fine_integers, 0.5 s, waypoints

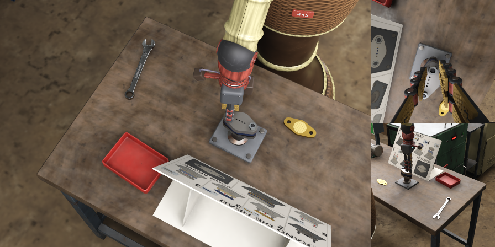R 538 -169 137, 0 0 -100, -100 0 0, 24. Camera 1139 -167 1356, -41 -8 -91, -15 99 -2
53780,-16936,13712,-22226,22179,-4,2447

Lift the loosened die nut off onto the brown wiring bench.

53820,-16969,13684,-6505,30737,-2,2449
